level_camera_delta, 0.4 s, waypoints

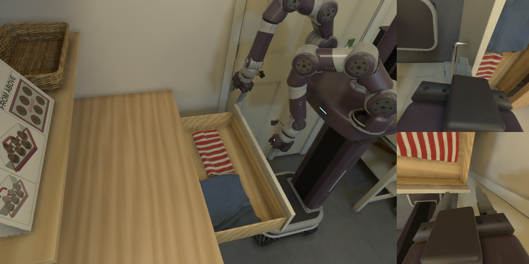R 245 803 1048, -15 96 22, -52 -27 81, 59. L 407 949 785, -28 96 -8, -93 -29 -23, 0. Base. Camera 1755, 5 72 69, 100 -7 0

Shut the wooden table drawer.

R498498504501499500500 L495521502500500501501 B500500500
